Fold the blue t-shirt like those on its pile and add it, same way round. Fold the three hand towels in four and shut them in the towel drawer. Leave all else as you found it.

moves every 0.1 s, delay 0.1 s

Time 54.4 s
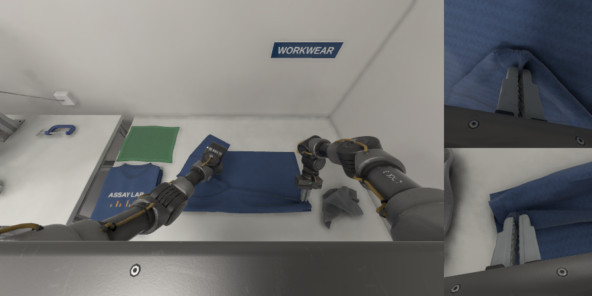C555 R604705313499584445400500501005e600600310 L481705341474595483597525495003e459628287 E500555

hold
hold
hold
L499500500
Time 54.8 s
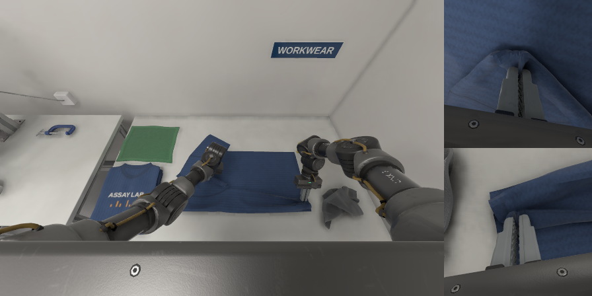C555 R604705313500584446400500500005e600600310 L481705341475595483597525495003e459628287 E500555

R500499500500500500512 L499500500500500500514
R500499501 L499499501
R500498501501501500526 L500498501500500501527
R500498502 L500497502
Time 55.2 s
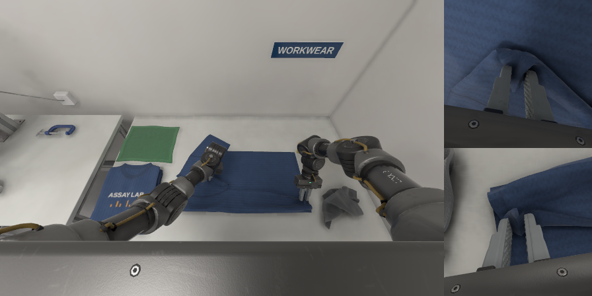C555 R604705313500584446400500500024e600599310 L481705341475595483597525495024e459628286 E500555

R500496503502500500506 L501497503501500500506
R500496506506499501500 L501495506505500498500
R500494510510500500503 L500494508508500497503
R500491513513500500500 L500492509510500496500
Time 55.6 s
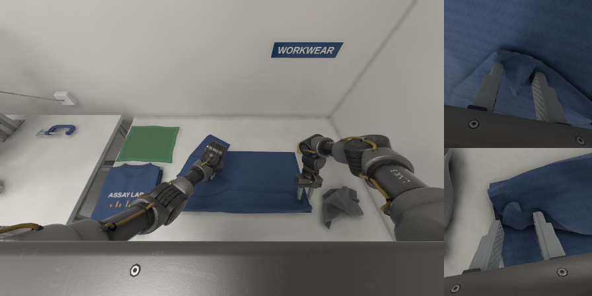C555 R604703315500588452400500500040e608595309 L481703343476596488597524496040e457629285 E500555

R499489516514500500500 L500490510511500496500
R500488518515500500500 L499489511512500495500
R500489520516500500500 L499488513513500495500
R500487523517500500500 L499487513513500495500
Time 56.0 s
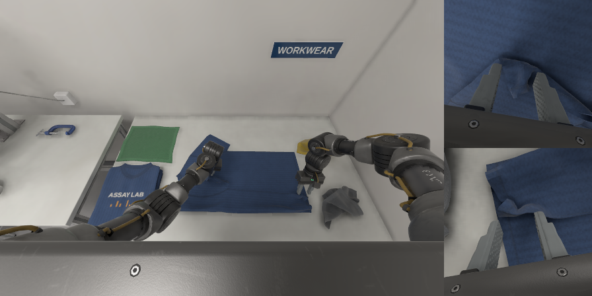C555 R604700321501594467400501500040e617590306 L481700347481598500598519499040e453632282 E500555

R500486524517500501503 L500485514513500495503
R501485526517500501500 L500484514513501495500
R501484527517501500505e519485490 L500483515514501496505
R501483530517501500500 L500481516514501496500
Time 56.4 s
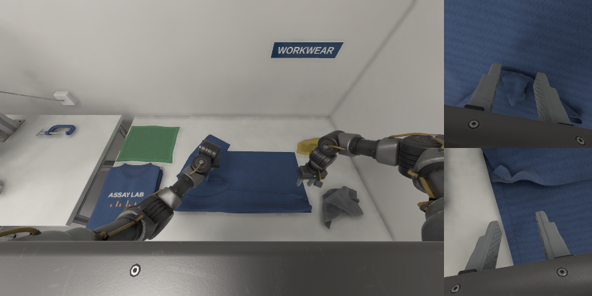C555 R604694330500599488400500500045e627584301 L481694352487598517599513501045e447635278 E500555

R500483529515500500500 L500482515512500496500
R501489519510500500500 L500488510508500497500
L500495505
R501500501
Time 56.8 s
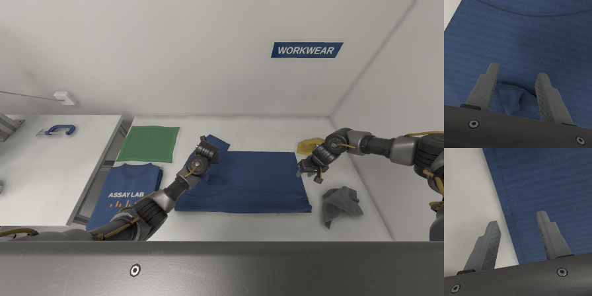C555 R605689339500600505400500501045e632580298 L481688357491595531600509502045e442636277 E500555

hold
hold
L500499501501501500500
L504496508503502500500
L510490519508504500500
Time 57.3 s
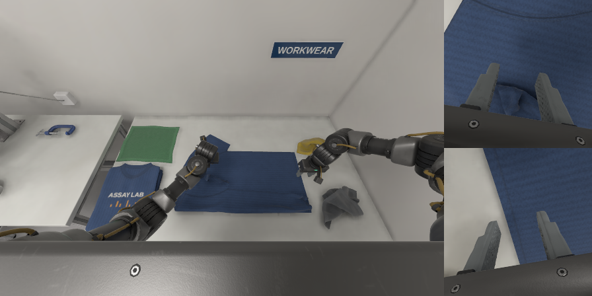C555 R605689339500600505400500501045e632580298 L481688357491595531600508502045e442636277 E500555

L519484532514507500500e494490520
L527478541520511500500e488485528
L534475545523514499500e485480535
L540474545523518497500e485475539
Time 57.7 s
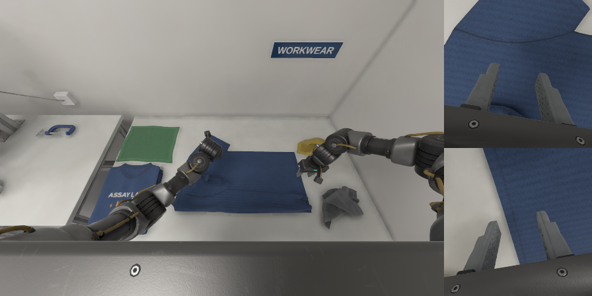C555 R605689339500600505400500501045e632580298 L487683367494589546599509495045e440633283 E500555

L541479539521522495500e483470542
L536486530516524494500e480466542
L525497520509524494500e478462541
L509507512502522496500e478459540
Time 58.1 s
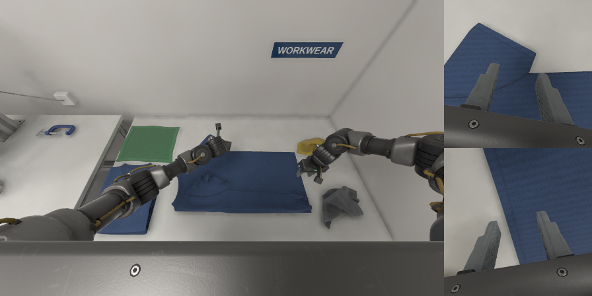C555 R605689339500600505400500501045e632580298 L503675383516571569595509469045e432619302 E500555

L489515506495519498500e477457536
L472519502490515500500e478457531
L458519500486510502500e480459527
L452516499485505504500e483464522
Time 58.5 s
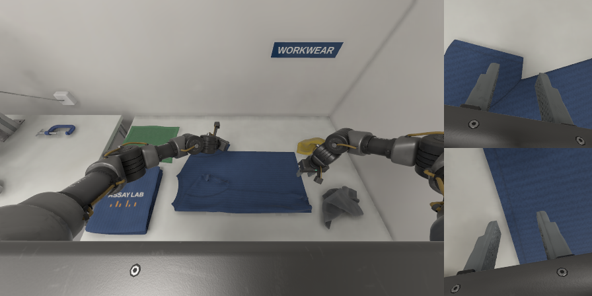C555 R605689339500600505400500501045e632580298 L499680386532574559586505448045e425604314 E500555

L453512500487501504500e486470517
L462508500490499504500e490478511
L475504500493499502500e495486507
L488501499
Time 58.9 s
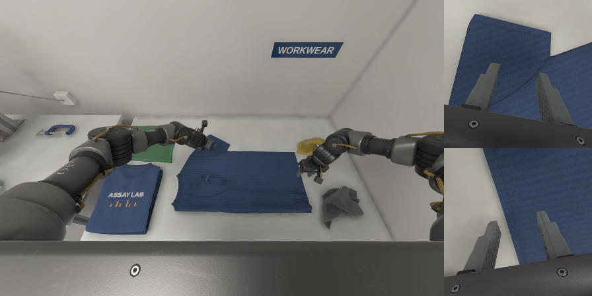C555 R605689339500600505400500501045e633580298 L485684386529583548584501446045e421596318 E500555

hold
hold
hold
hold
hold
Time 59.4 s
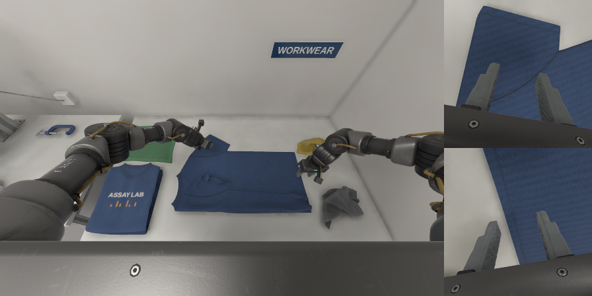C555 R605689339500600505400500501045e632580298 L482685386529585545585500447045e420594319 E500555

hold
L501500500
hold
hold
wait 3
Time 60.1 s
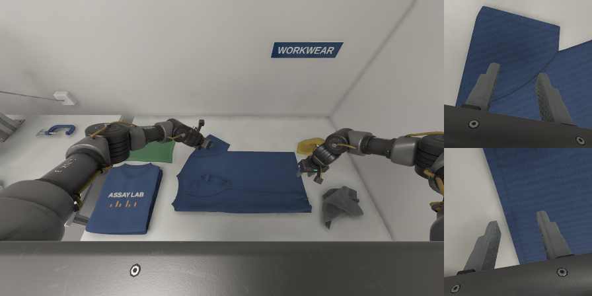C555 R605689339500600505400500501045e632580298 L482685386529585545585500447045e420594319 E500555

L500499500
Re502501500 Le498501502
R500499500
Re504503499 Le495504503
Re505504499 Le494505502
Re505506498 Le493507503
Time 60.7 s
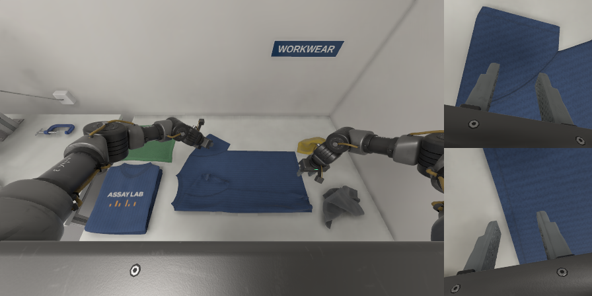C555 R605687339500600505400500501045e633578298 L482683386529585545585500447045e420593320 E500555

Re505506498 Le494506503
Re505507498 Le494506503
Re506507498 L500499499e493508503
Re506508498 Le493509504
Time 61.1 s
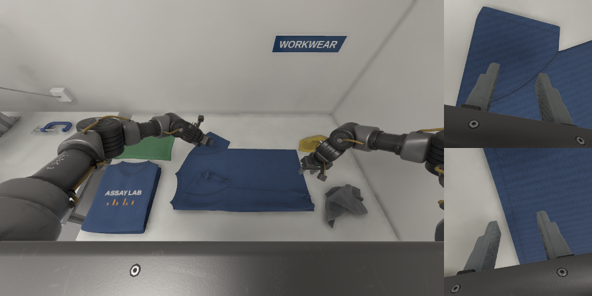C555 R605681339500600505400500501045e635575297 L482677386529585545585500447045e417590321 E500555

Re506509498 Le493509504
R500499500e506510498 Le494510504
Re506510498 Le494510504
Re506511497 Le494511504
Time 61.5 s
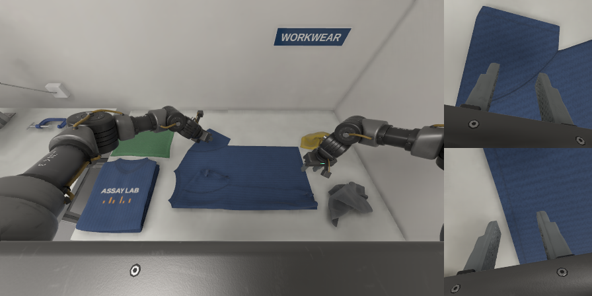C555 R605672339500600505400500501045e638571296 L482668386529585545585500447045e414585322 E500555

Re505511497 Le495511504
Re505511498 Le495510503
Re504511498 Le496510503
Re504511498 Le497509503
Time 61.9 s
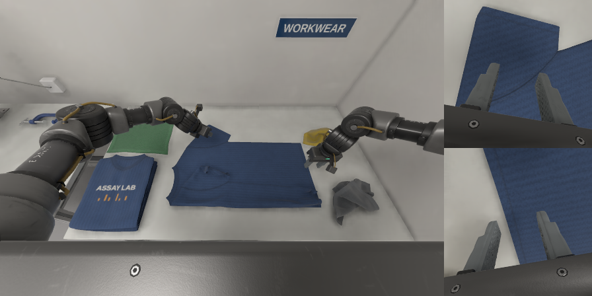C555 R604663339500600506400500501045e640566295 L482659386529585545585500447045e411580323 E500555

Re504510498 Le497509503
Re503510498 L500500500e497509503
Re503510498 Le498509503
Re503510498 Le498509503
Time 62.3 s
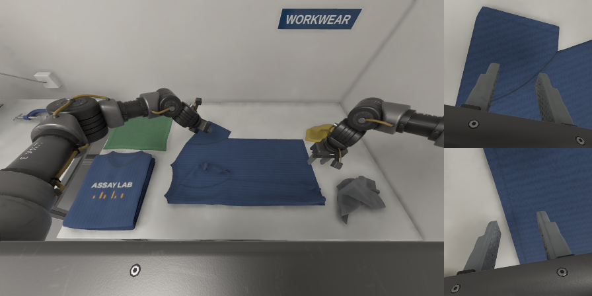C555 R605655339500600505400500501045e641561294 L482651386529585545585500447045e410575324 E500555

Re503511498 Le498509503
Re503512498 Le498510503
R500500500e503513498 Le499510503
Re502513498 Le499510503
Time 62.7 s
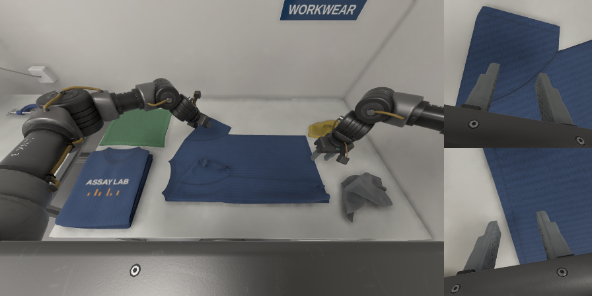C555 R605648339500600505400500501045e642557294 L482643386529585545585500447045e409570325 E500555

Re502513498 Le499510503
Re502513498 Le500510502
Re501512498 L500500500e500509502
Re501510499 Le500506502
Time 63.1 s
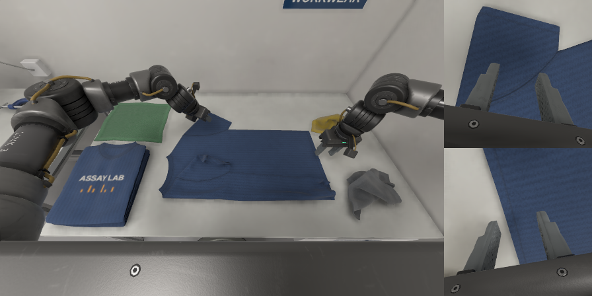C555 R605637339500600505400500501045e643552292 L482632386529585545585500447045e408564326 E500555

R500501500
Re501507499 Le501505501
Re501506499 Le500506500
Re501507499 L500502499e501506501
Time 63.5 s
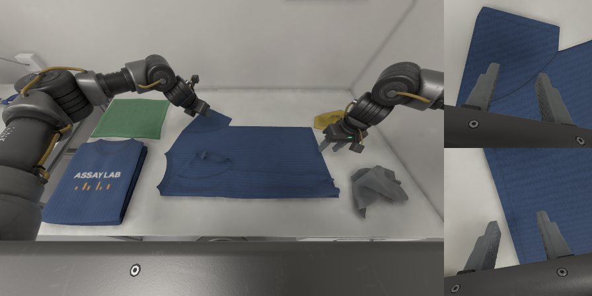C555 R604631339500600505400500501045e643549292 L482626386529585545585500447045e408560327 E500555

R500500500 Le501502501
hold
hold
hold
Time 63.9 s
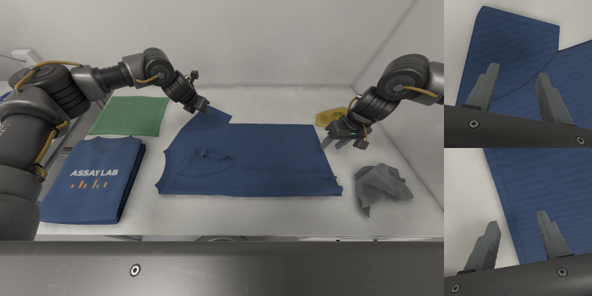C555 R605627339500600505400500501045e643547292 L482623385529585545585500447045e408557327 E500555

hold
hold
R501501512500492500500e496495506 L500505510
R503501523499484500500e490487513 L501509520
R504501532499479500500e484482519 L501513527
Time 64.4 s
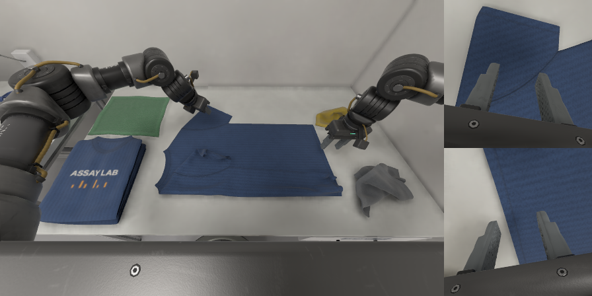C555 R605628340500600505400500498045e643547293 L482624386529585545585500447045e408558327 E500555

R504502532499478499497e481480520 L501514527
R503502531500478499500e482487519 L501512526
R504501528500479499500e482492518 L502510524500500501500
R503502526500479500500 L502509523
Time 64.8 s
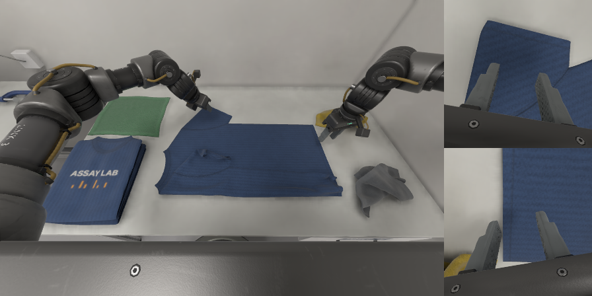C555 R606629353499600504406501467042e635540302 L483629397529585545585499447045e417560329 E500555

R504503526500479500500 L502510522
R503504525500479499500 L501510521
R503504524499479499500 L501510519
R502505522499478499497 L500510517
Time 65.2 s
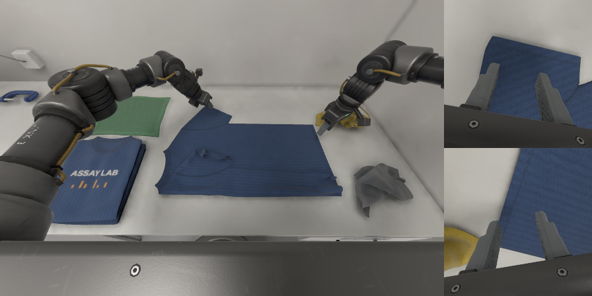C555 R608630363499600503418501443042e627540308 L483633406528585544584500446045e425562330 E500555

R503505521500478499500 L501509516
R503505519500479499500 L501509514
R502505518500479499500 L501508513
R502505517500479500500 L501508511
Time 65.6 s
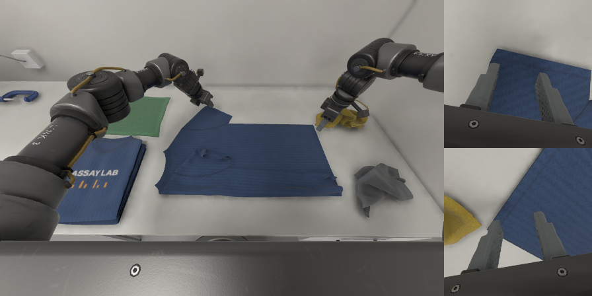C555 R609632370499600501434500424039e622540313 L484636411528585544584500446045e431563330 E500555

R501506516500478499500 L501507510
R502506514499479499500 L501507508
R501507513499479499497 L501506506
R502508512500481500500 L500507505
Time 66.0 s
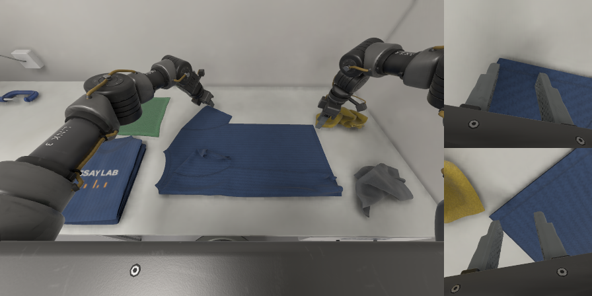C555 R609634376500600500458500409039e614542318 L484639415528585544584500446045e438565330 E500555

R502511511500482500496e484515509 L501507505500500500497
R501513510501484500500e487518507 L501507505
R501516509500484500500e485520508 L502506505e519503497
R501516508500484500500e486517507 L501505504e518504498
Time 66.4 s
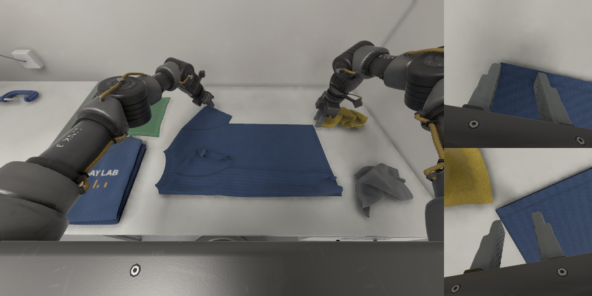C555 R610639380499600500483500401035e607549322 L485643417528585544584500446042e447567329 E500555

R500516506500485500500e487517506 L500506503e514506498
R499512505501490500500e492513503 L500503503e514504497
R500512502e494511502 L500504501e510504498
R501509500 Le505502500
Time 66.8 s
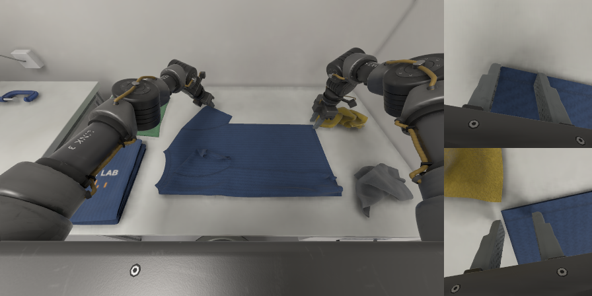C555 R610643382499600500499500400035e603553324 L485643418528585544584500446042e451568329 E500555

hold
hold
hold
hold
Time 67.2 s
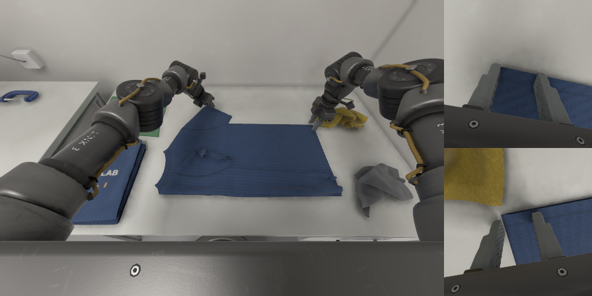C555 R610646383499600500500500400035e603555324 L485644418528585544584500447042e452568328 E500555

R499501500 L500502500
R499504500 L500504499
R499505499 L500506499
R499506499 L499506499
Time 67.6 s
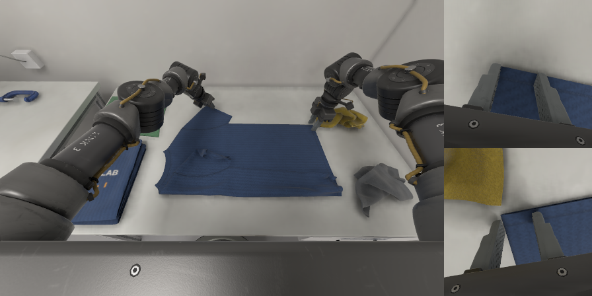C555 R610646383499600500500500400035e602555324 L485645418528585544585500447042e452569328 E500555

R499505499 L500506499
R499505500 L499506499
R499504500500500500497 L500504499e495501500
Le494500501
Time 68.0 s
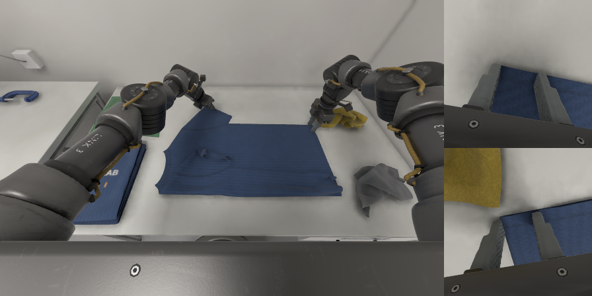C555 R610648383500600500500500400033e602556325 L485647418528585545584500446042e453571328 E500555

hold
hold
R499504501500500500500
hold
hold
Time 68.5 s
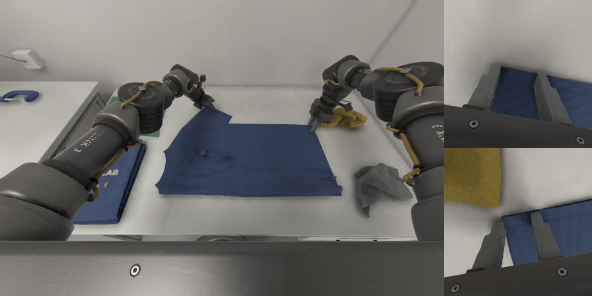C555 R610648383500600500500500400032e602556325 L485647418528585545584500446042e452570329 E500555

R500503500500500500497 L500503499500500500494
R500503498500500500492 L501503499500500500490
R500503497 L502503498
R500503497500500501495 L503503498499500501490
